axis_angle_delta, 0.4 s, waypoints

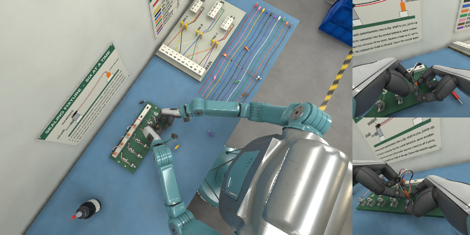R 528 -25 41, 9 85 -52, 99 -15 -7, 8, tips 15 31 124, 17 63 126, 6 45 62. L 537 -14 74, 2 -51 -86, -100 -2 -1, 0, tips 15 -38 124, 16 -55 125, 6 -44 63. Base. Camera 369 89 1139, 10 -17 -98, -87 -49 0

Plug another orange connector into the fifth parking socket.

right rotation: -0.17 0.97 0.16 0.1; gripper: 0.0; thumb: 0.0 0.1 0.0; index: 0.0 -0.1 0.0; middle: 0.0 0.0 0.0
left position: -0.1 0.0 -0.3; thumb: 0.2 -1.4 -0.5; index: 0.2 1.4 -0.6; middle: 0.0 0.0 0.0
